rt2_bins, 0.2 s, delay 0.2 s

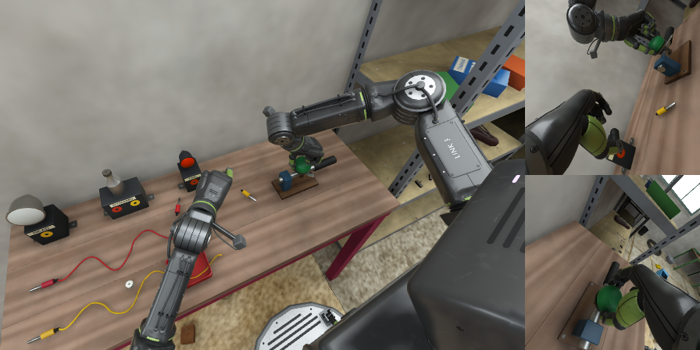R 498 -183 103, -1 0 -100, -9 -100 0, 48, tips 15 15 124, 23 78 125, 6 79 125, -10 40 63, -21 39 57. L 530 88 128, 61 -17 -77, -43 75 -51, 16, tips 17 -25 107, 17 -69 108, 6 -43 75, -10 -40 66, -21 -39 59. Base. Camera 108 217 737, 51 -33 -79, -51 -86 2

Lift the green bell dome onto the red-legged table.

0 128 128 128 128 128 212 167 128 129 128 128 128 128 128 128 128 128 128 127 127 128 127 128 128 128 128 128 128 212 128 128 128 128 128 128 128 128 128 128 128 128 128 128 128 128 128 128
